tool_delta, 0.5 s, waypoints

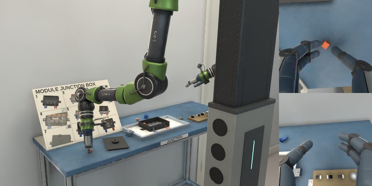R 327 371 1732, -51 58 64, 78 0 62, 50, tips 0 -34 145, 12 33 146, -12 33 147. L -229 547 1186, -1 99 17, 18 17 -97, 21, tips 0 20 145, 12 -18 147, -12 -18 147. Base. Camera 1434, 0 24 97, 100 0 0

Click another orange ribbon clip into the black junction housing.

R500500500500500500501t500499500m500500500 L499502509500500499498t500498500i500502500m500502500 B500500500
